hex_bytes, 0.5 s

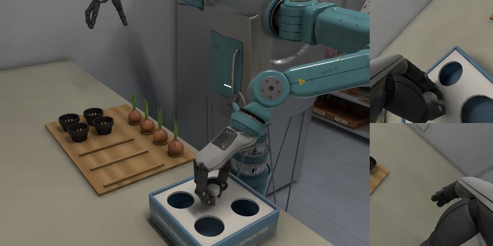R -260 231 1226, 0 100 0, -91 0 -42, 96, tips 15 -12 123, 21 106 124, 4 106 125. L 54 419 540, -3 100 -1, 80 3 60, 7, tips 15 -32 125, 22 -53 125, 3 -56 125. Base. Camera 1345, 0 44 90, 100 -1 0

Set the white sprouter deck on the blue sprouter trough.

8008008008008008000008008008008008008008008008007F67FA7F9800800800E5E7CC8E28408157528477F87BF818800800800
